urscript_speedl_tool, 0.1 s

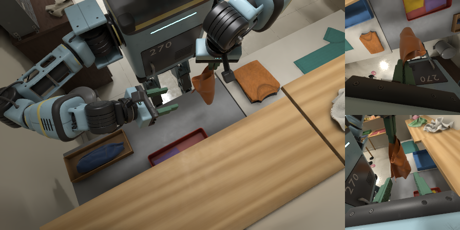R -45 581 286, 78 44 44, 49 0 -87, 55. L 91 547 378, 1 98 22, -100 1 3, 3. Base. Camera 1045, -5 93 37, 100 6 0

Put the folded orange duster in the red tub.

speedl(in_tool([0.029, 0.001, 0.022, -0.03, -0.13, 0.01]), a=5) # right
rq_move(128) # right
speedl(in_tool([-0.001, -0.009, 0.001, -0.13, -0.01, -0.60]), a=5) # left
rq_move(247) # left
set_base([0.000, 0.000, 0.00])
